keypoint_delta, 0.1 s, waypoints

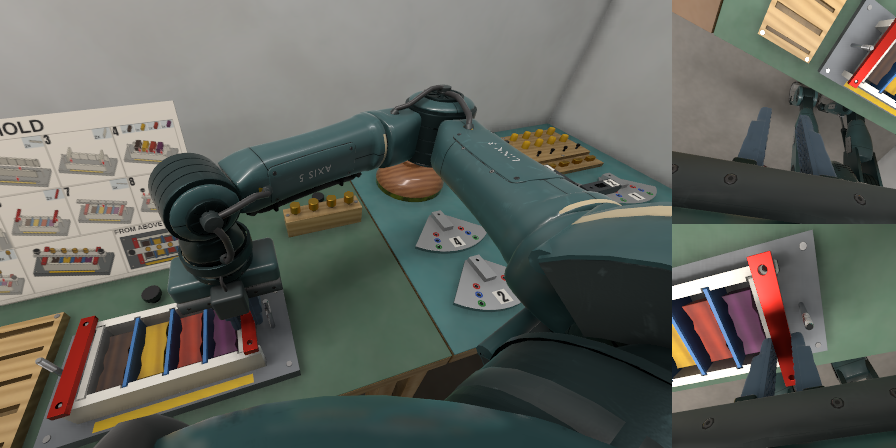R -122 367 200, 0 100 0, 95 0 30, 17. L -421 228 2, 1 100 0, 84 -1 54, 27. Base. Camera 466, 0 69 72, 100 0 0

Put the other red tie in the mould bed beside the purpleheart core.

R500499500517501506485501496 L500500500501500499500500500 B500500500
